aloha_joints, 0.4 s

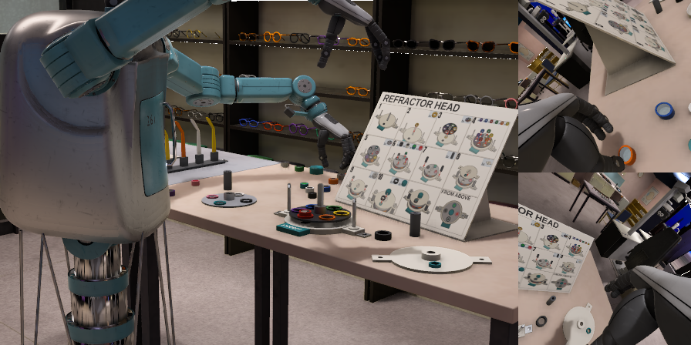R joints 128 9 -97 83 86 -82 74, 525 13 1230, 0 0 -100, 100 0 0, 96, tips 15 -12 123, 21 106 124, 4 106 125. L joints 31 64 -17 62 90 -60 -45, 492 570 917, 1 0 -100, -94 34 -1, 35, tips 15 -21 124, 24 -72 126, 6 -72 126. Torso joints 342. Base. Camera 504 -1558 1340, -10 97 -21, 99 10 0
[0.549, 1.122, -0.289, 1.086, 1.567, -1.052, -0.784, 0.37, 0.015, -0.021, 0.124, 0.024, -0.072, 0.126, 0.006, -0.072, 0.126, 2.231, 0.156, -1.697, 1.445, 1.503, -1.423, 1.299, 1.00, 0.015, -0.012, 0.123, 0.021, 0.106, 0.124, 0.004, 0.106, 0.125, 0.342, 0.000, 0.000, 0.000]

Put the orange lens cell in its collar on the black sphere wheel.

[0.545, 1.064, -0.299, 1.008, 1.552, -1.018, -0.853, 0.29, 0.015, -0.026, 0.124, 0.024, -0.067, 0.126, 0.006, -0.067, 0.126, 2.231, 0.157, -1.697, 1.445, 1.503, -1.423, 1.300, 1.00, 0.015, -0.012, 0.123, 0.021, 0.106, 0.124, 0.004, 0.106, 0.125, 0.342, 0.000, 0.000, 0.000]
